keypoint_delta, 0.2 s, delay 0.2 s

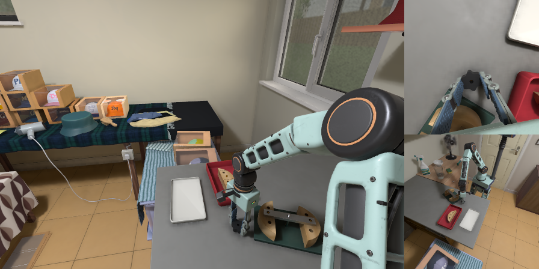R 134 615 473, 0 100 0, -59 0 81, 42. Base. Camera 1602, 0 46 89, 100 0 0

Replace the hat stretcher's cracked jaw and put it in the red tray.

R516454500497500509502500491 B500500500
